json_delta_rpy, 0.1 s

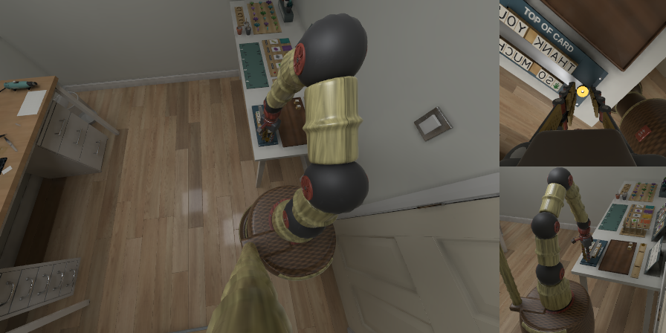R 492 -44 50, 1 -1 -100, -82 -58 0, 30. Base. Camera 32 177 873, 36 -9 -93, -25 -97 0

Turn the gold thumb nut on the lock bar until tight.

{"arm": {"position": {"x": -0.4, "y": 0.0, "z": 0.3}, "rotation": {"roll": 0.0, "pitch": 0.0, "yaw": 12.8}}}
